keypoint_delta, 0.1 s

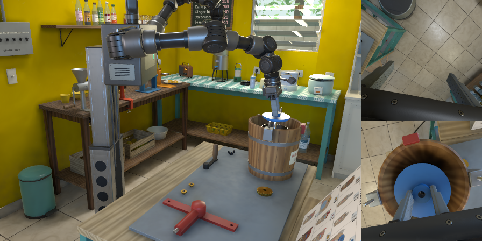R 419 348 1246, 19 98 -10, -47 1 -88, 35. L 221 114 1931, 0 100 0, 12 0 99, 110. Base. Camera 640, 0 30 95, 100 -1 0

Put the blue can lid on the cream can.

R499505500484500470516500529 L500500500 B500500500
